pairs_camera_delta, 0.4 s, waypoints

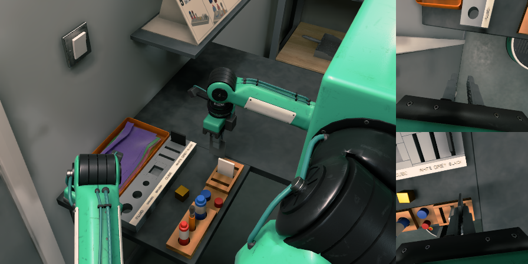R 57 31 1202, -1 72 69, 47 -61 64, 5. L -232 199 901, -25 60 76, 84 53 -14, 20. Base. Camera 947, 2 -72 -69

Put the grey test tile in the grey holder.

R: position x=-100 y=-10 z=+10 rotation rx=+0.1 ry=-0.2 rz=+0.2 grip=-5 | L: position x=+0 y=+0 z=+0 | base forward=+0 left=+0 turn_left=+0.0
